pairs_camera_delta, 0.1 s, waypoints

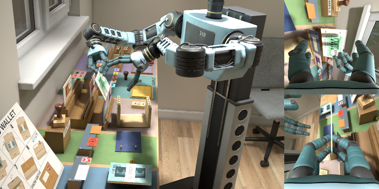R -183 -98 1497, 23 89 -40, -93 33 19, 0, tips 19 -6 130, 19 6 131, -19 7 131, -19 -6 131. L -91 -81 1404, -80 54 27, -60 -73 -32, 112, tips 19 66 131, 19 -66 131, -19 -66 131, -19 66 131. Base. Camera 795, 6 -90 -42

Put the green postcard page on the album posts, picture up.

R: position x=+25 y=-10 z=-16 rotation rx=-0.5 ry=+4.1 rz=-9.5 thumb thumb_x=+0 thumb_y=+20 thumb_z=-12 index index_x=+0 index_y=-31 index_z=-22 middle middle_x=+0 middle_y=-31 middle_z=-22 ring ring_x=+0 ring_y=+30 ring_z=-21 | L: position x=+0 y=+0 z=-1 thumb thumb_x=+0 thumb_y=+0 thumb_z=+0 ring ring_x=+0 ring_y=+0 ring_z=+0 | base forward=+0 left=+0 turn_left=+0.1
